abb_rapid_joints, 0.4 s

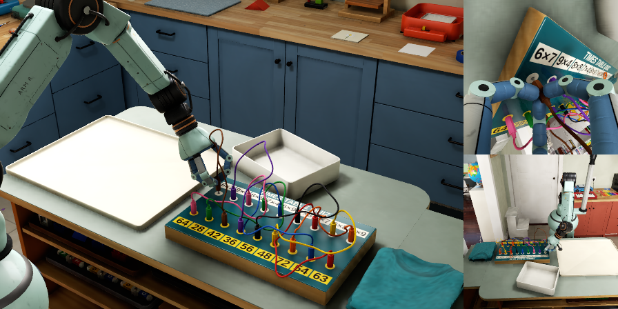R joints 8 35 101 -53 44 125, 475 -216 865, -1 -58 -82, 0 -82 58, 9, tips 0 -11 129, 12 5 130, -12 5 130. Torso joints 248. Base. Camera -552 -984 1669, 71 50 -49, 57 -82 -2
MoveAbsJ [8.0,35.0,101.4,-53.2,43.7,124.7], vmax, fine, tool0;
g_MoveTo 9.1;
Set_thumb [0.0,-11.1,129.0];
Set_index [12.4,5.0,130.3];
Set_middle [-12.3,5.0,130.1];
Set_torso [248.2];
Set_base [0.0,0.0,0.0];

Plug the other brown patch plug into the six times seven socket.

MoveAbsJ [14.6,33.1,98.9,-27.2,37.8,97.2], vmax, fine, tool0;
g_MoveTo 0.0;
Set_thumb [0.0,-11.0,130.0];
Set_index [3.3,3.0,124.2];
Set_middle [-3.2,4.0,123.9];
Set_base [-0.1,-0.1,0.0];
